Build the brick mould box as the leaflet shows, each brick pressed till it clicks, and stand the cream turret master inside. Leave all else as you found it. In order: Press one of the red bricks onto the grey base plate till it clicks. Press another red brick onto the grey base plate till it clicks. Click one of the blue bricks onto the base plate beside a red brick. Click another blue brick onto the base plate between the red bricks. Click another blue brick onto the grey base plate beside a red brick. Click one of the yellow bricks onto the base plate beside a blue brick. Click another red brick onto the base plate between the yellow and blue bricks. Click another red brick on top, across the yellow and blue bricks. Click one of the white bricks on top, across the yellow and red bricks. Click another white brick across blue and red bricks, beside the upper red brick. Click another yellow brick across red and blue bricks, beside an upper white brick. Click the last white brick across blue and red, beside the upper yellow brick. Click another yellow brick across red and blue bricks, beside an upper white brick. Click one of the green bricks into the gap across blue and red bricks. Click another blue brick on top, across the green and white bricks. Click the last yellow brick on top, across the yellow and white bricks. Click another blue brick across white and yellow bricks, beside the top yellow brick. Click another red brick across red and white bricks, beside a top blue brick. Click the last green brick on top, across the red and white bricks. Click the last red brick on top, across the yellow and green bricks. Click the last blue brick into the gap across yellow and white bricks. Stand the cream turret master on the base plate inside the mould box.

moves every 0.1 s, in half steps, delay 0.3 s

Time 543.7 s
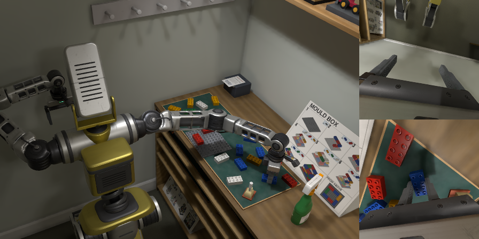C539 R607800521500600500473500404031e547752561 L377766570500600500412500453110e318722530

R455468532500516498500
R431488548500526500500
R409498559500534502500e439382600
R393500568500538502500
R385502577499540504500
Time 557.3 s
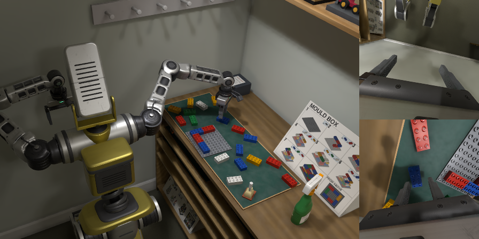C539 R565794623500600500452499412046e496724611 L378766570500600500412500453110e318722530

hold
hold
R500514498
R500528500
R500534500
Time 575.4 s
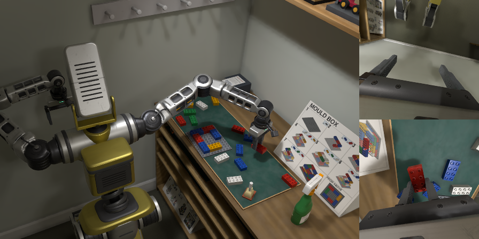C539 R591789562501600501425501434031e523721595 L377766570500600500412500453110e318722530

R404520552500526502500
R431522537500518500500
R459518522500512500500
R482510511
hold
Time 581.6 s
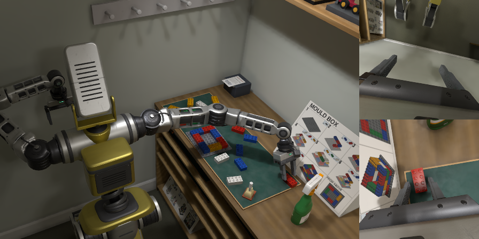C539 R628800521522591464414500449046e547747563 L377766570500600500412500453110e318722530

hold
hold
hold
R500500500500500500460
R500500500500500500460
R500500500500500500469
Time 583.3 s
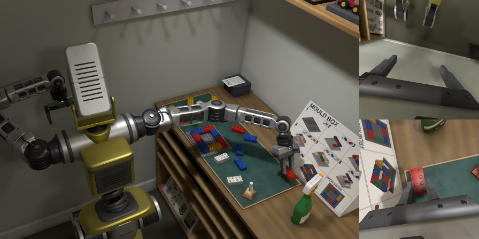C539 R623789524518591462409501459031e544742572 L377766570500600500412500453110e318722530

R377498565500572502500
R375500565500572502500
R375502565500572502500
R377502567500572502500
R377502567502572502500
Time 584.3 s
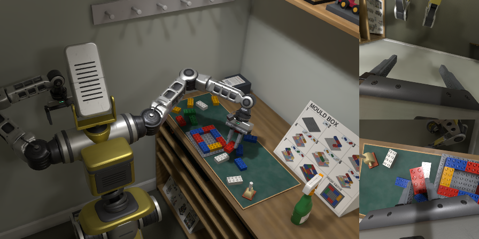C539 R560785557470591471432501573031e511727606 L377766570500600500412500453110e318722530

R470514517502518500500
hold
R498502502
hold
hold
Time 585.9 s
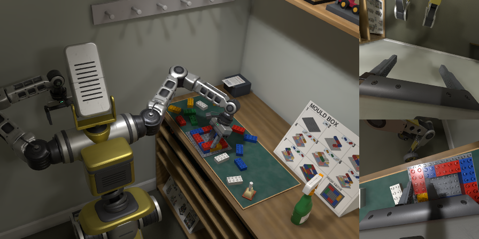C539 R544795566461591483459500591031e504729609 L377766569500600500412500453110e318722530

R500504500498500502500
R500502500
hold
hold
hold
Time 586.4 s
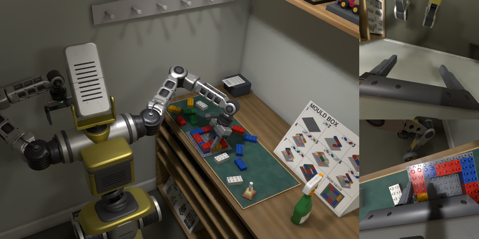C539 R544796566462591483459500591031e504729609 L377766570500600500412500453110e318722530

R500502500498500502515
hold
hold
R500498500500500500500
hold
R500492500
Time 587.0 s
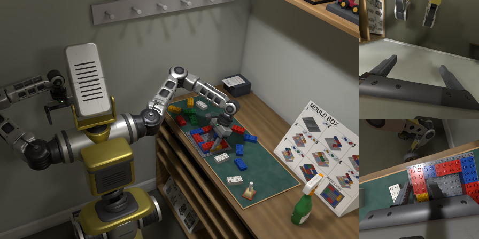C539 R544796566461591482459500591046e504729609 L378766570500600500412500453110e318722530

R500482500
R501468496
R506458491502502498500
R516462469504504493500
R528476442505508487500
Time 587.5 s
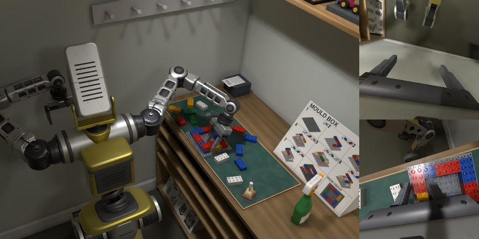C539 R544793566462591483459500591046e503728609 L377766570500600500412500453110e318722530

R543490415508512479500
R556498393509514473500
R561508378510516469500
R561518376510518469500
R558530383508516471500
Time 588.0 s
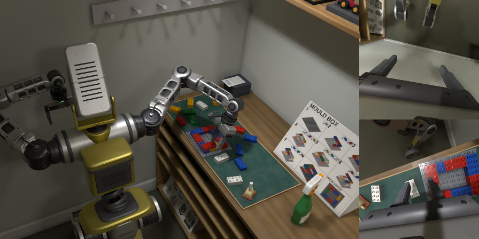C539 R552786552472595490466500594046e515728603 L377766570500600500412500453110e318722530

R553538398505514474500
R539532428502510480500
R523522456501506486500
R512510482
R503504495
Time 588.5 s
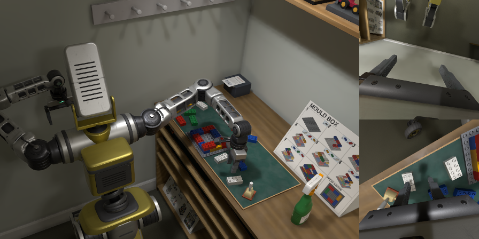C539 R566793522496600500480499598046e536735585 L377766570500600500412500453110e318722530

hold
hold
R502514502500502500500
R502530500
R500534500
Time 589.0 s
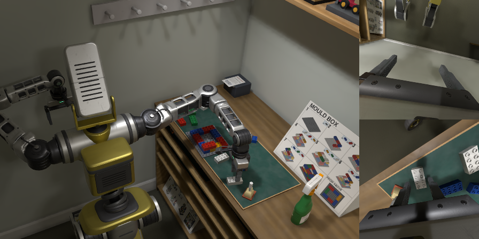C539 R568795518500600500481500598046e538736583 L377766570500600500412500453110e318722530

R500530500
R500522500
R500514500
hold
hold
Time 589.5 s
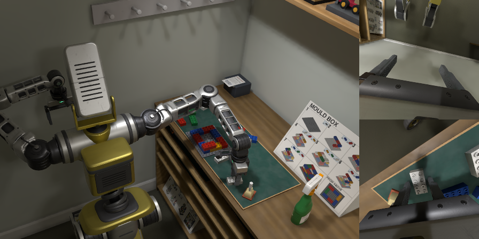C539 R569802518500600500482500598046e538737583 L377766570500600500412500453110e318722530

hold
R500500500500500500460
R500500500500500500460
R500500500500500500469
hold
R500494500
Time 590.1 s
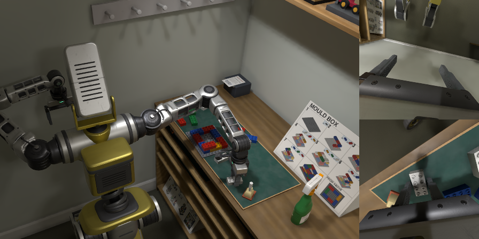C539 R568803518500600500482500598031e538737583 L377766570500600500412500453110e318722530

R500480500
R499460504
R498438510500498500500
R495430527500496500500
R489438553500492500500
R483458586500490500500
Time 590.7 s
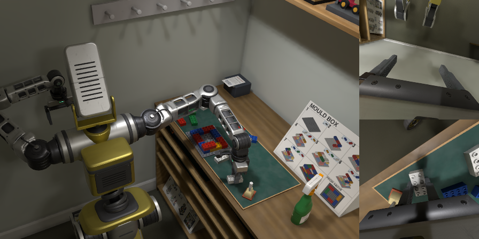C539 R568797518500600500482500598031e537736584 L377766570500600500412500453110e318722530

R477478614502486500500
R472494629502484502500
R471500635500482502500
R474504629500484500500
R477508618500486500500
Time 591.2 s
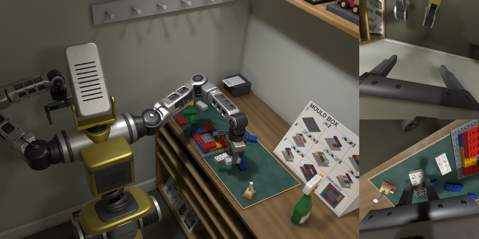C539 R564785539501600500473500596031e520728600 L377766570500600500412500453110e318722530

R482514592502488500500e433506529
R488520563502492500500e458510518
R493518533502496500500e478502508
R497510514
hold
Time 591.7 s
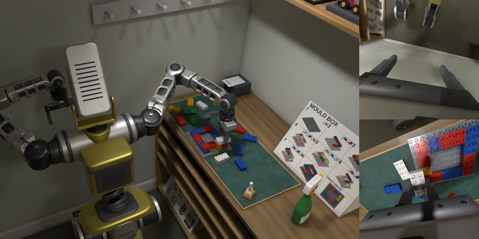C539 R558788569500600500460500592031e498726611 L377766570500600500412500453110e318722530

hold
hold
R500506500
R502514500498500500500
R500518498
R500516498
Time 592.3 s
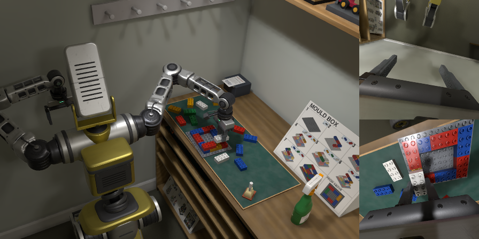C539 R557790572500600500459500591031e497726611 L377766570500600500412500453110e318722530

R500516500
R500516500
R500514500
R498514500
R498516500
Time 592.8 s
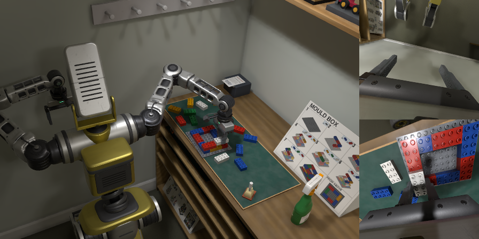C539 R557794572500600499459501591031e498728611 L377766570500600500412500453110e318722530

R498520500
R498528500502500502500
R496526499
R498516500
R500506500498500502500
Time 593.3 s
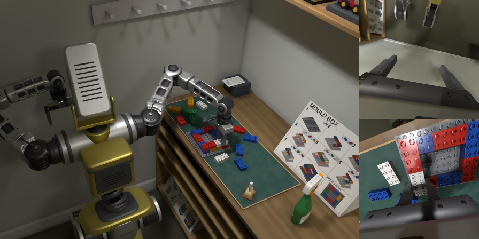C539 R557797572501600500459501591031e498728611 L377766569500600500412500453110e318722530

R500502500
hold
hold
hold
R500502500500500502515
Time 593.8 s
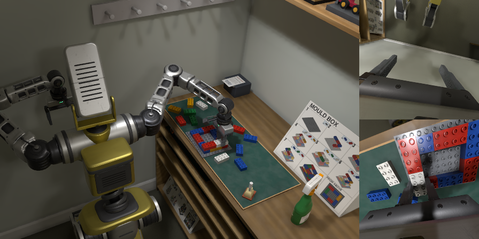C539 R557797572501600500459500591031e498728611 L377766570500600500412500453110e318722530

hold
hold
hold
R500496500
R500482500
R500466498
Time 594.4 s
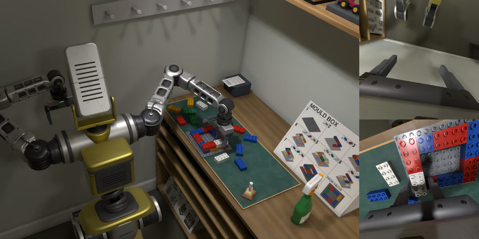C539 R557797572500600500459500591046e498728611 L377766570500600500412500453110e318722530

R500460492500498502500
R500464482497498505500
R500478457493494515500
R499494433489488522500
R499510422487486526500
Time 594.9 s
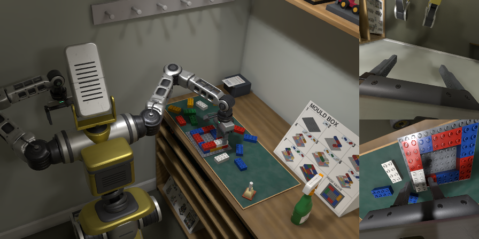C539 R557790571499600500458500591046e499726611 L377766570500600500412500453110e318722530

R500518427487486524500
R500528449491490516500
R499530473494496509500
R500520492
hold
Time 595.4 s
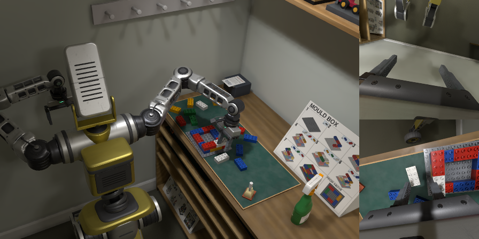C539 R557791554480597489449500586046e513729605 L377766570500600500412500453110e318722530

hold
hold
R500514500
R500528500
R500534500
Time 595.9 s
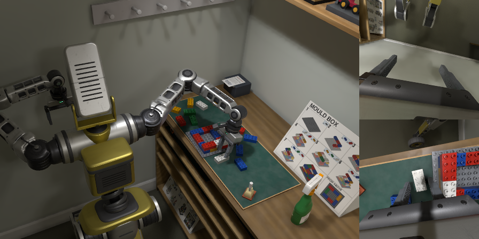C539 R557794552478597487449500586046e514730604 L377766570500600500412500453110e318722530

R502530500
R500522498
R500514500
R500506500
hold
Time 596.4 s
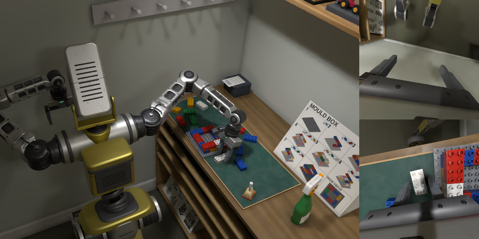C539 R557802552478597487449500586046e516731604 L377766570500600500412500453110e318722530

hold
R500500500500500500460
R500500500500500500460
R500500500500500500460
R500500500500500500490
R500492500500500500490
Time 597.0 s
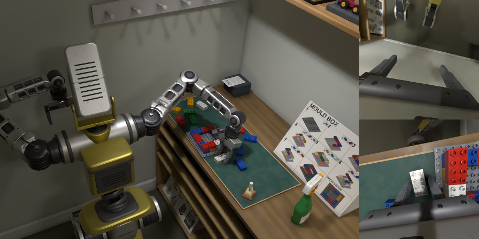C539 R557802552478597487449500586031e516731604 L377766570500600500412500453110e318722530

R500480500500500500490
R498462500500498500500
R498440502
R495432507500488500500
R487442516500474500500
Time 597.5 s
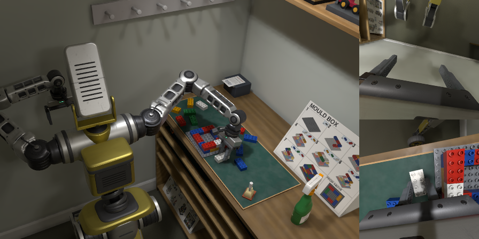C539 R557798552478597487448500585031e515730604 L377766570500600500412500453110e318722530

R475462526500454502500
R462482535500436502500
R455496544500422500500
R452500548500416500500
R452500548500414500500
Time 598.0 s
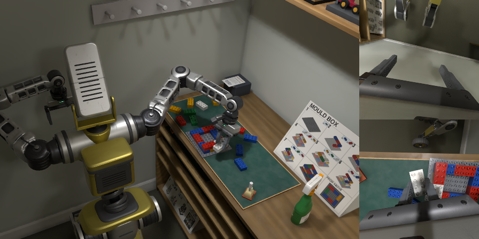C539 R552786557483597481424500565031e503726609 L378766570500600500412500453110e318722530

R452500548500412500500
R454502546500416500500
R459504543500424500500
R467510532500442500500
R479516522500462502500
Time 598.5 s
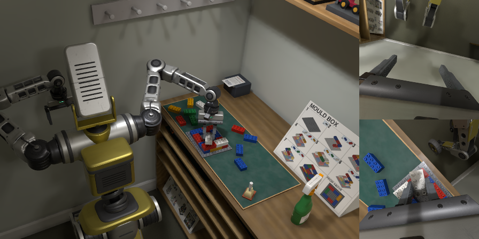C539 R539786570503597475400500491031e473722613 L377766570500600500412500453110e318722530

R489516512500478502500
hold
hold
R500500500
hold
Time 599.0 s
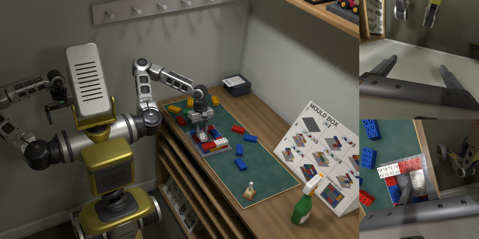C539 R534789575510597476409500459031e462721611 L377766570500600500412500453110e318722530

R500504500
R500510500
R500516500
R500518500
R500516500
R500516500
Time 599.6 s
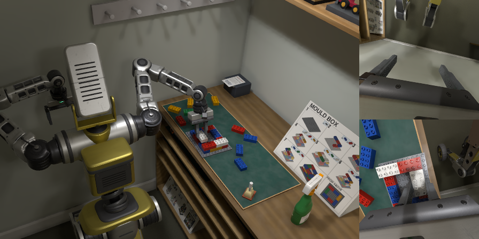C539 R534791575510597476409500459031e462721612 L377766570500600500412500453110e318722530

R500514500
R500514500
R500514500
R500518498
R498522498502500500500
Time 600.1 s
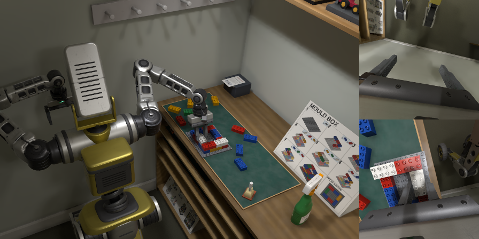C539 R534795575510597477409500459031e463723612 L377766570500600500412500453110e318722530

R496526497502500502500
R498520500
R498508500500500502500e504496499
R500502500
R500500500
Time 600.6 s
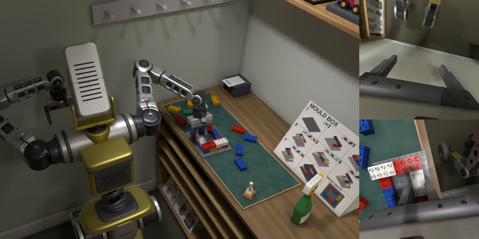C539 R534796575511597477409501459031e464724613 L377766569500600500412500453110e318722530

hold
hold
R500500500500500500515
hold
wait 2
R500490500
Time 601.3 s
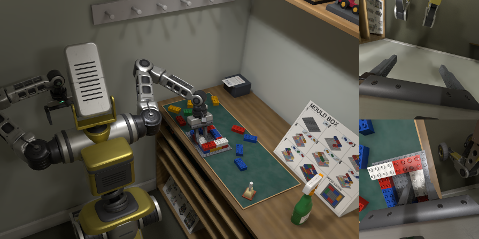C539 R534796575511597477409500459045e464723612 L377766570500600500412500453110e318722530

R500474500
R496458509500498500500
R489450524502494500500
R476458550505486503500
R462478578507476505500
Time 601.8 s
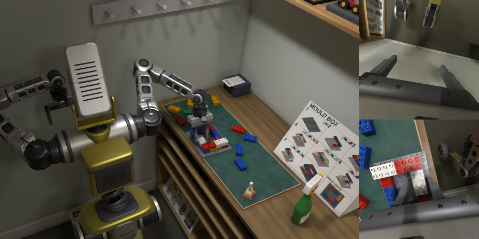C539 R534793575511597477409500459046e462721612 L377766570500600500412500453110e318722530

R451496600509470506500
R444502615511466506500
R441500623511464508500e448492473
R439500624510464510500e462490476
R439500624510464510500e477492483
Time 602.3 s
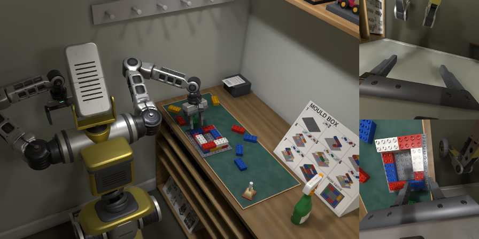C539 R525786594511598485418500442046e446719606 L377766570500600500412500453110e318722530

R439502624510464512500
R444512617508466512500
R451532604506468509500
R461544584507476507500
R475542556505484505500
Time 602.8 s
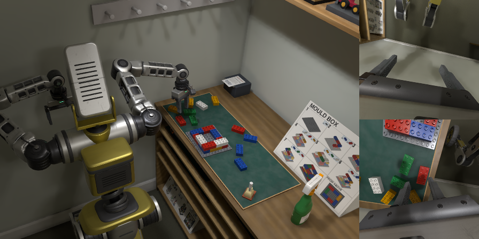C539 R509786627505600496442500419046e440718602 L377766570500600500412500453110e318722530

R488530530503492505500
R496514511
hold
hold
hold
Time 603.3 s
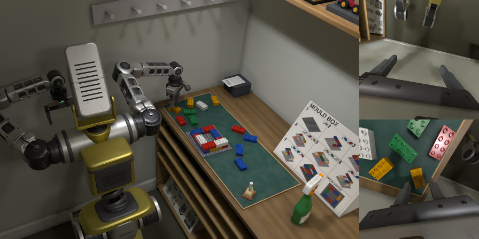C539 R501795643500600499456499410046e442723605 L377766570500600500412500453110e318722530

R502516500
R502530500
R502534500
R500530500
R500522500
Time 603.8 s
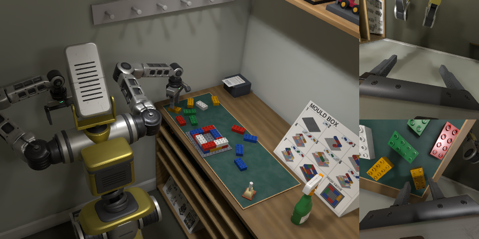C539 R501798643500600500456500410046e442725606 L377766570500600500412500453110e318722530

R500512500
R500506500
hold
hold
hold
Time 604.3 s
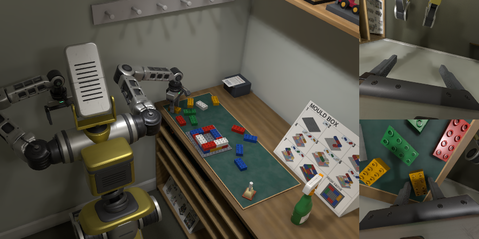C539 R501803643500600500456500410046e443727606 L377766570500600500412500453110e318722530

R500498500500500498460
R500498500500500498460
R500500500500500500462
hold
R500496500
R500490500
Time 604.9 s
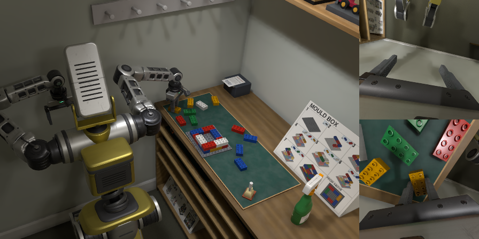C539 R501803643500600500456500410031e442727606 L377766570500600500412500453110e318722530

R500476500
R500460498
R504448489500504500500
R514444472500510500500
R527450446500520500500e500464488
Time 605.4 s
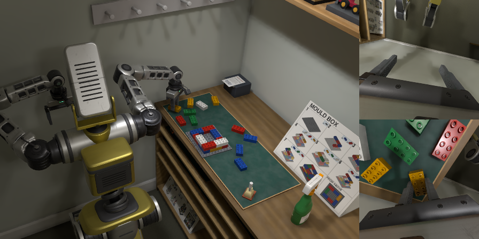C539 R501798643500600500456500410031e442725606 L377766570500600500412500453110e318722530

R540464420500530500500e506464489
R550480400500538500500
R557492387498542500500
R558498383498544500500
R558500381500544500500
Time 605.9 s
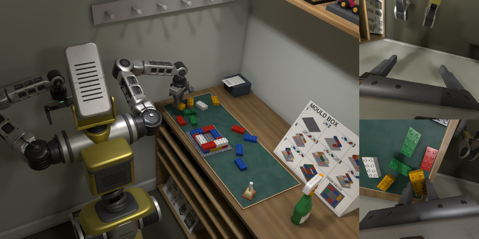C539 R509787627500600501438501422031e443716603 L377766570500600500412500453110e318722530

R555504387500542500500
R550508400498536500500e562488518
R540512422498528500500
R527512448500520500500
R514510472500510500500
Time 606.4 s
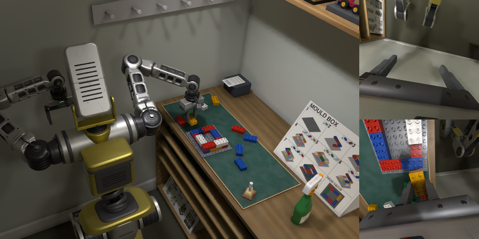C539 R524787597500600501413500451031e455713607 L377766570500600500412500453110e318722530

hold
hold
hold
hold
R500508502
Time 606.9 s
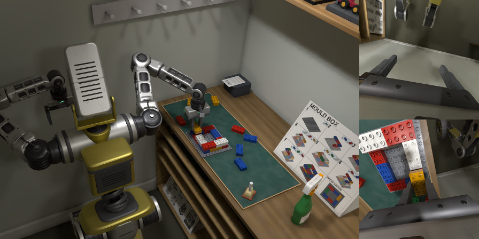C539 R528789589500600501409500459031e462712608 L377766570500600500412500453110e318722530

R500514502
R500518500
R500516500
R500516500
R500516500
R500514498
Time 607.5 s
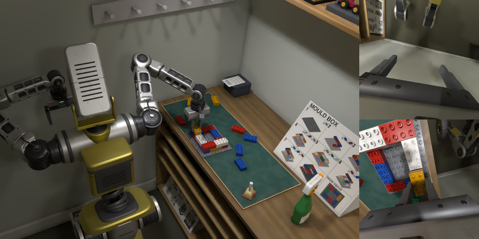C539 R528792590500600501409500459031e462714609 L377766570500600500412500453110e318722530

R500514498
R500516500
R498520500
R498526500498500502500
R498524498
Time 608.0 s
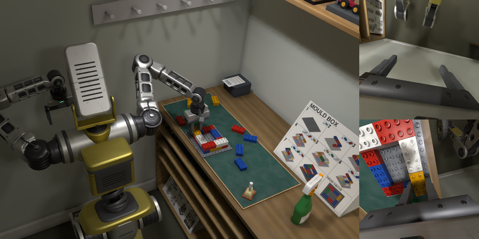C539 R528796589500600501409500459031e463715610 L377766570500600500412500453110e318722530

R498516500
R500506500500500502500
R500502500
hold
hold
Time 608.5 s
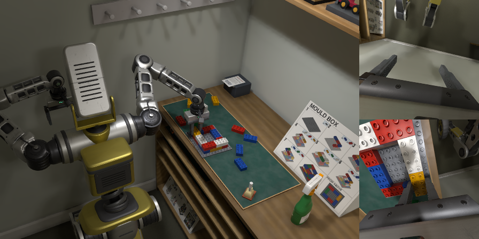C539 R528797589500600500409500459031e464716610 L377766569500600500412500453110e318722530

hold
R500502500500500500515
hold
hold
hold
R500496502
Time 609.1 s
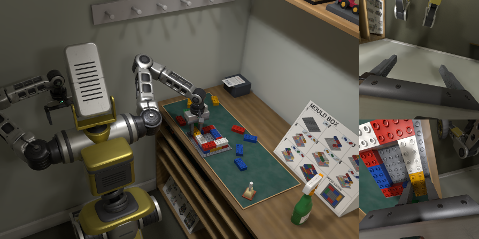C539 R528797589500600500409500459046e463716610 L377766570500600500412500453110e318722530

R500482502
R501464506
R506454524500498500500
R509454549500494500500
R514472582500488500500
R517490609500486500500
